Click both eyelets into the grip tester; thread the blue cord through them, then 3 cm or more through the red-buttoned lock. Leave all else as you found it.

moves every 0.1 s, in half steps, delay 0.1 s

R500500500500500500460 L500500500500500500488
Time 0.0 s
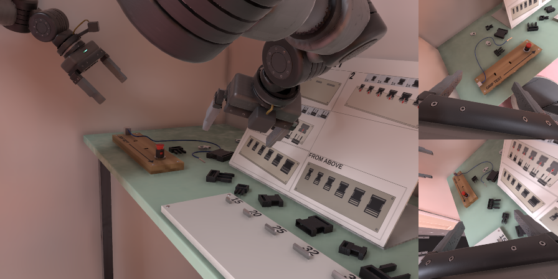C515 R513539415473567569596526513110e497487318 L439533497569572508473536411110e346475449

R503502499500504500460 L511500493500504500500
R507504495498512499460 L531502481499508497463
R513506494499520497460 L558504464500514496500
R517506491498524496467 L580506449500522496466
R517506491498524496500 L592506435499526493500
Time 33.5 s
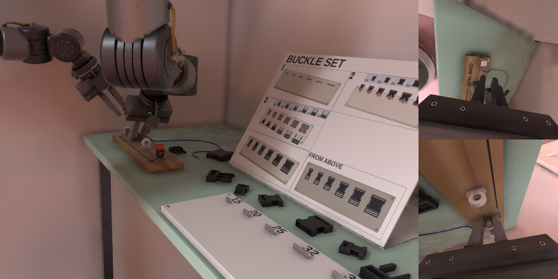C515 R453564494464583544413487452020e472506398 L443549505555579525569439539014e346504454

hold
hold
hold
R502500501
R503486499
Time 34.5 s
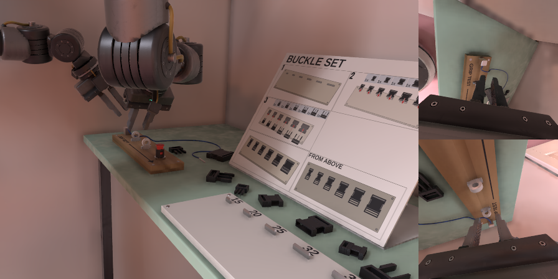C515 R454555493464583544413488452032e472506398 L443549505555579525569439539014e346504454

R500480500514468483500
R500492500528438467500
R501500498533420459500
R501500498535416455500
R500500500536416456500e561492502
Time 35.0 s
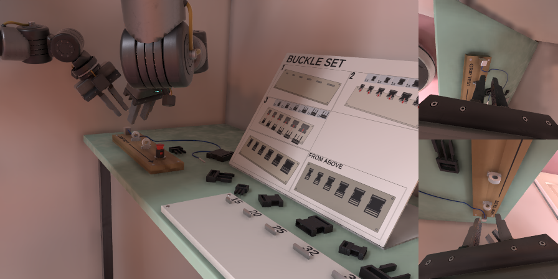C515 R454551493464583543441516421032e479505399 L443549505555579525569439539014e346504454

R500502500536416456500
R499500502536416456500
R500500500536418456500
R500500500537416455500
R501500498536418456500
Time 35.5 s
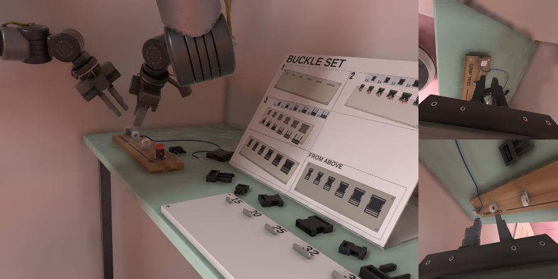C515 R454551493465583544518552417032e495503401 L443549505555579525569439539014e346504454

R500498500536416456500e548482513
R500500500536416456500
R499500502537416455500
R504498498535420455500
R518494489526446466500
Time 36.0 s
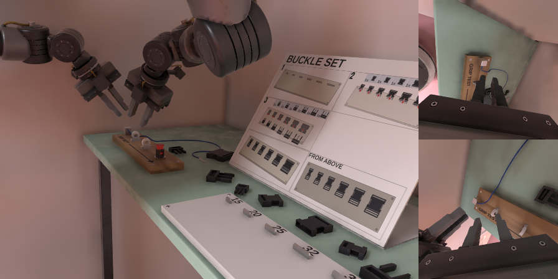C515 R454551493465582544583550473032e507498404 L443549505555579525569439539014e346504454

R537488480516474479503
R561482466514488483500
R582476457517488478500
R595482451519486474500e559466416
R600494446520484472500
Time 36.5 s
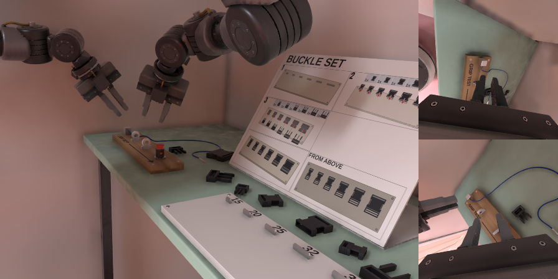C515 R468547485472582550595532501035e520492397 L443549505555579525569439539014e346504454

R599514448520486472500
R596530449519486471500
R586538455518488473500
R573538461514490476500
R555532472510492483500
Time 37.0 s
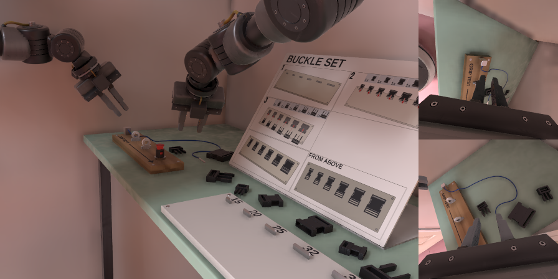C515 R491552473484578560598508516035e531483376 L443549505555579525569439539014e346504454

R540524479507494488500
R522512490504498493500
hold
hold
hold
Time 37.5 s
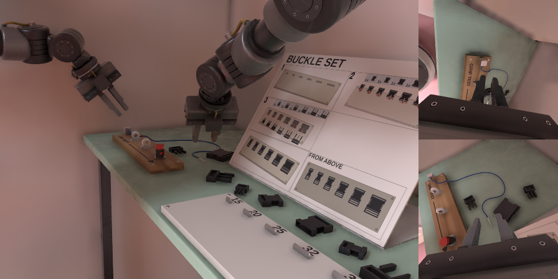C515 R498556469488577563598500519035e532480370 L443549505555579525569439539014e346504454

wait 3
R500512500500500500494
R499526502500500500484
R497542501
R499550502500498500485
R498544499
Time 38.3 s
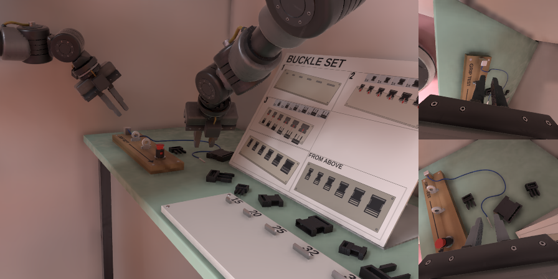C515 R498561470488577563598500519019e530482371 L443549505555579525570439539014e346504454

R500530500
R500520500
R500516500
R500510500
hold
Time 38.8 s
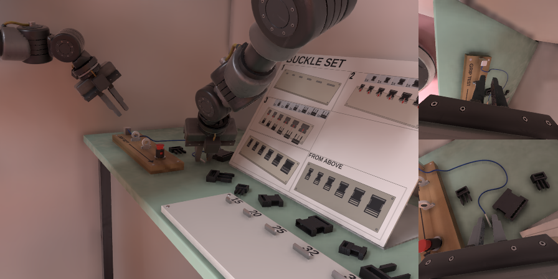C515 R498569470487577563598500520017e526485373 L443549505555579525570439539014e346504454

hold
R500504500500500500483
hold
hold
hold
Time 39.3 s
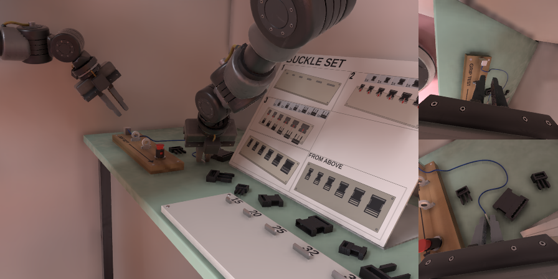C515 R498569470487576564598500520003e526485373 L443549504555579525569439539014e346504454

hold
hold
R499490502 L501500498
R496472502 L503500495499502502500
R494450506
R491438508 L503500499
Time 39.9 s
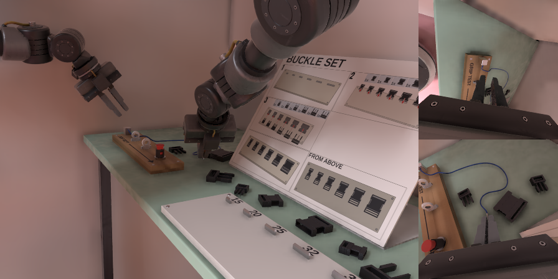C515 R498565470488576563598500520002e527485372 L443549504555580524570440538014e346504454

R483430522500498500500
R472428537501494498500
R459432555503490495500
R449438565501488494500e489520556
R440448576501488494500e478530570
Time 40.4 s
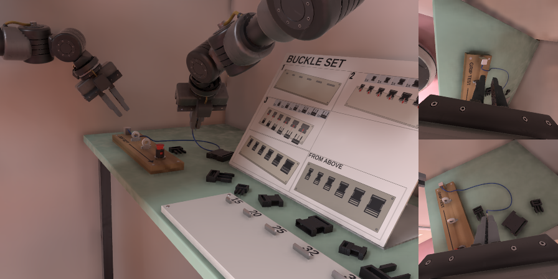C515 R491549478486576564597497524002e531482376 L443549504555580524570440538014e347504454

R436462581501488494500
R432480583504486493500
R431492580504486493500
R423506571502486492500
R416518558502486492500
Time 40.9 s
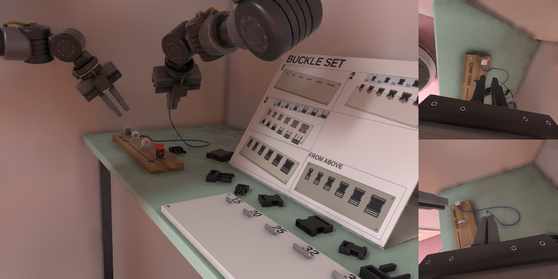C515 R474542499484575564593491535002e523490396 L443549504555580524570440538014e347504454

R409534534503484490500 L498500499
R412544509505482491500
R425546490504486493500
R446542481502492497500
R465532480501496498500e492502507
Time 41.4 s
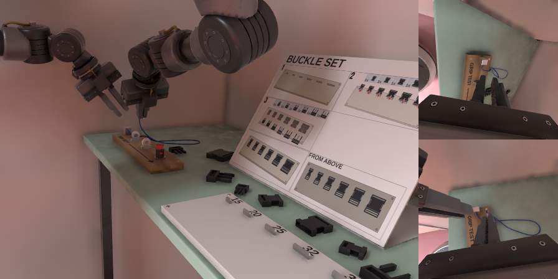C515 R454551503481575563587484546002e510496407 L443549504555580524570440538014e347504454

R475526483501496498500e505494515 L502502501
R486514492e508492514 L505512503
R495506497 L510522506
L513530505
L515534506
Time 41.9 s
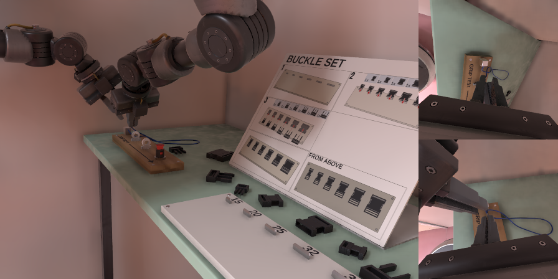C515 R449556501480575563586483548002e509496409 L445552505555580524570440538014e347503454

L515530506
L512520507
L508510502
hold
hold
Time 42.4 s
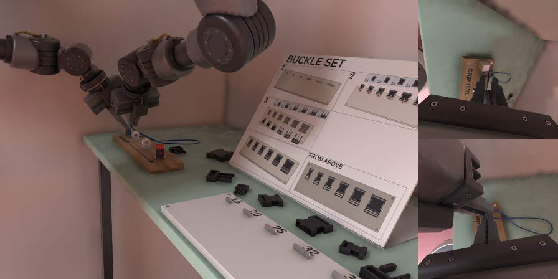C515 R450556501480575563586483548002e509496409 L447557506555580524570440538014e350503456

L498500499500500500486
hold
L500500500
hold
hold
hold
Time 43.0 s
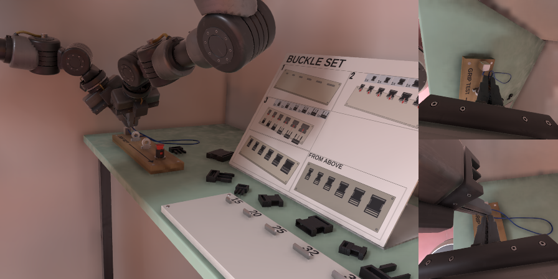C515 R450556501480575563586483548002e509496409 L447557506555580524570440538002e350503456

R500500500500500500523
hold
hold
hold
hold
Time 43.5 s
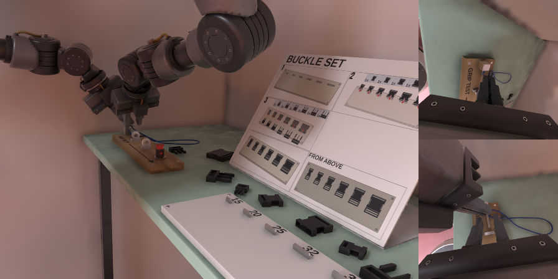C515 R450556501480575563586483548026e509496409 L447557506555580524570440538002e350503456

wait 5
R507500488500500500497
R515500474498500499491 L500502500
R524502458 L500510500
R527504453 L501518498
R522518462 L503522495
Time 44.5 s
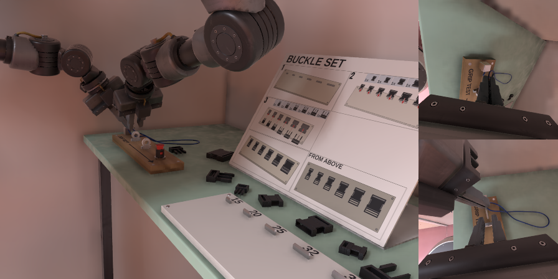C515 R453556495481576562586483548016e512495405 L447559506555580524570440538002e350503456

R512532479 L503522490
R504534493 L505514487
R501530498 L507506483
R498516499 L511500481
R500506500 L512500479
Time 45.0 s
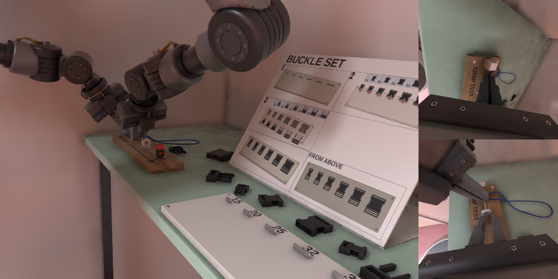C515 R455563491481576562586483548016e514495401 L449562503555580524570440538002e351503455

L512500479
L511500481
hold
hold
hold
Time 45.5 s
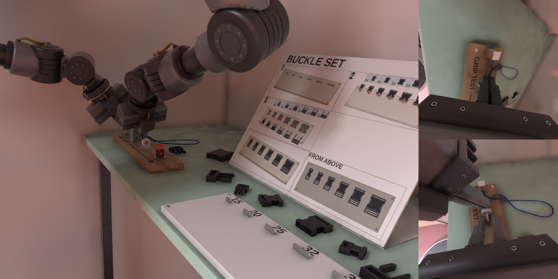C515 R455563491481576562586483548016e513495401 L451562499555580524570440538002e352504453

R500500500500500500483
hold
hold
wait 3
L501500498500500500511
hold
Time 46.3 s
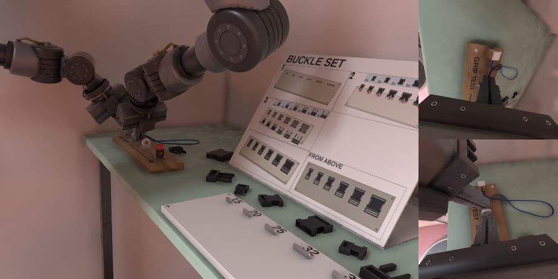C515 R455563491481576562586483548003e513495401 L451562499555580524570440538002e352504453

hold
hold
R503500495 L496494500e496504491
R507500483 L489484496e489504487
R511498476 L486476488498502499500
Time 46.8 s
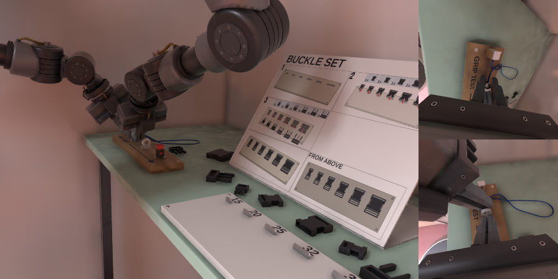C515 R455563491481576562586483548003e513495401 L451562499555580524570440538013e352504453

R513494473 L488474481493506496500
R514492476 L499478477486510492500
R513488477 L511484472481516489500
R509488484 L523496472481516489500
L527510481486512492500
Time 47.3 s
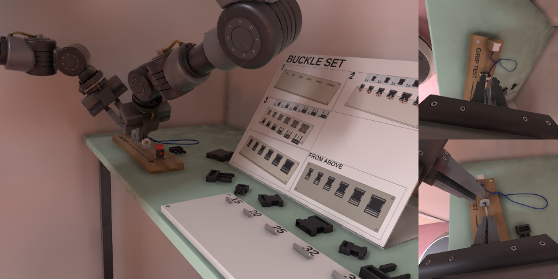C515 R458561485481576562586483548003e517493396 L450556494560579514570440538013e351504451

L524518491493506496500
L518520497
L512514500
hold
L502502501
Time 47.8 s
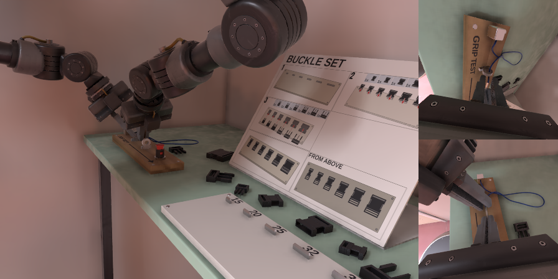C515 R459560484481576562586483548003e518493395 L455560491563577506570440538013e356503453

hold
L500500500500500500487
hold
hold
hold
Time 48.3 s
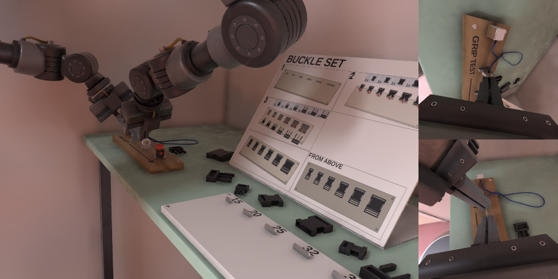C515 R459560484480576562586483548003e518493395 L456560491563577506570440538003e356503453

hold
hold
R500500500500500500513
hold
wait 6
R500488500
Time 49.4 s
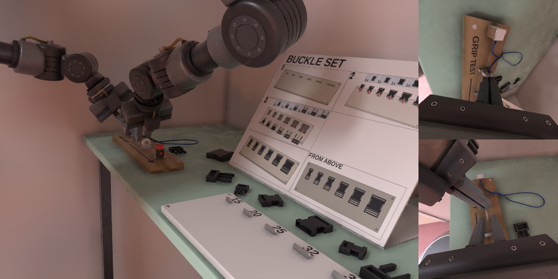C515 R459560484480576562586483548016e518493395 L456560491563577506570440538002e356503453

R502476497 L501500498
R510474483 L505504491
R520482465 L510508483
R525494452 L513510477
R528504451 L512510475
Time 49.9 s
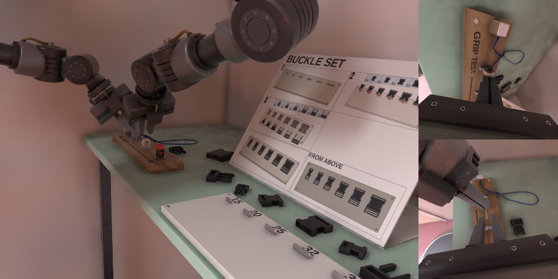C515 R462556480481576562586483548016e522491392 L457561489563577506570440538002e356504452

R518520464 L511508476
R509530484 L510504478
R502534497501500498500 L511500481
R500528500 L512500479
L512500479
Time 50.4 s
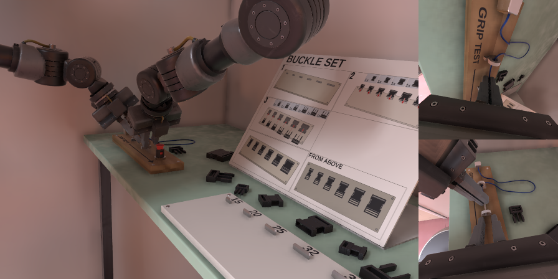C515 R465562474481575563586482548016e524489386 L460563484563577506570440538002e358504449

L511500481
R500500500
hold
L500498500
R499500502500500500484
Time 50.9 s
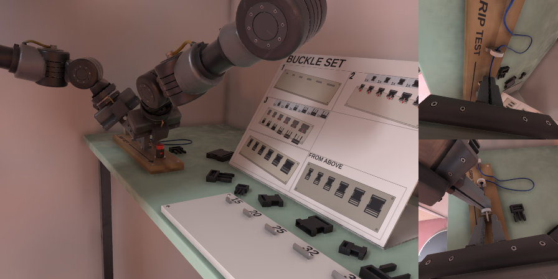C515 R465563473481575563586482548016e523490386 L462563481563577506570440538002e359504447

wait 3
L500500500
hold
hold
L500500500500500500511
hold
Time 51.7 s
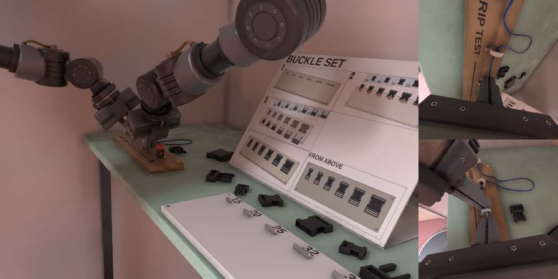C515 R465563474481575563586482548003e523490386 L462562481563577506570440538002e359504447

hold
hold
R503500495 L496496500
R508500486 L488488498
R513498477 L483478493
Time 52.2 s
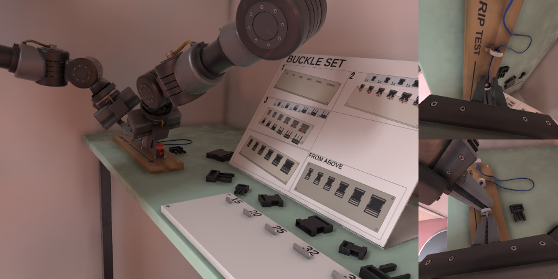C515 R465563473481575563586482548003e523490386 L461562481563577506570440538013e358504447

R513496473 L485472487
R513492473 L497472477e492504477
R510490478 L512480467
R509490484 L523494467
L528510479
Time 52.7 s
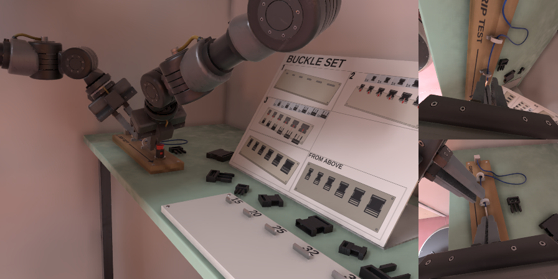C515 R468561467481575563586482548003e526487382 L460556475563577506570440539013e356505443

L523522492
L519520499
L511512501
hold
L500502500
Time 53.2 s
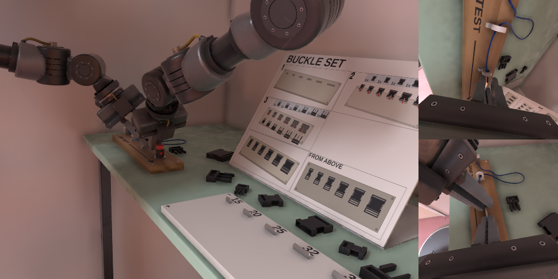C515 R469561467481575563586482548003e527486381 L465560474563577506570440539013e360505443

L500502500498500499486
hold
L500500500500500500500
hold
hold
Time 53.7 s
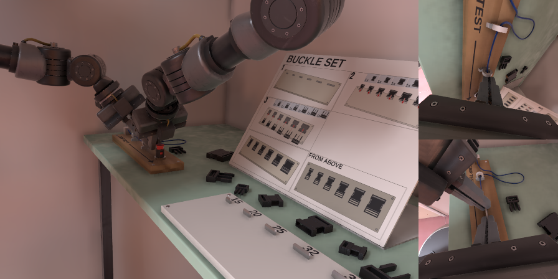C515 R469561467481575563586482548003e527486381 L465560474564577505570440539003e360505443

hold
R500500500500500500513
hold
hold
hold
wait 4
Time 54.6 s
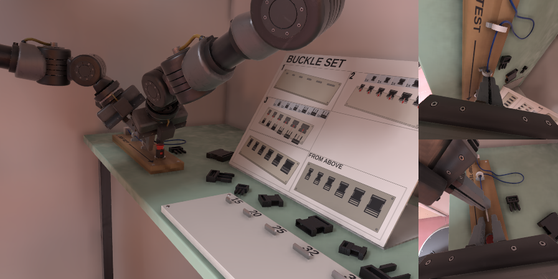C515 R469561467481575563586482548016e527486381 L465560474564577505570440539002e360505443

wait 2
R500484500
R501468498
R509460492
R519466479
R529478468499500502500 L502502492
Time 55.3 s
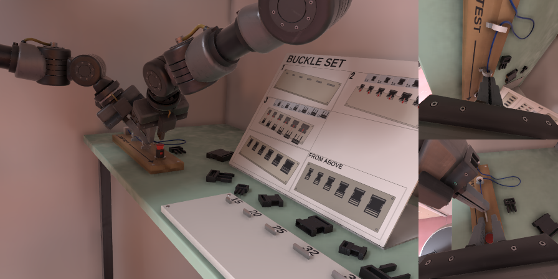C515 R470555466481575563586482548016e529484380 L465560474564577505570440539002e360505443

R534494464 L505506487
R526508475 L510508483
R511518488 L509508484
R501524498 L509506484
R499524502 L506506485
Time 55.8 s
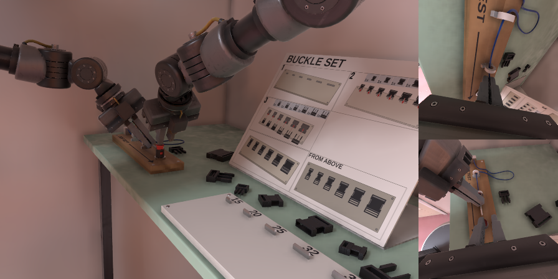C515 R476556460480575563586483548016e534479375 L467562470563577505570440539002e361505442

R497516501 L505504491
hold
hold
hold
hold
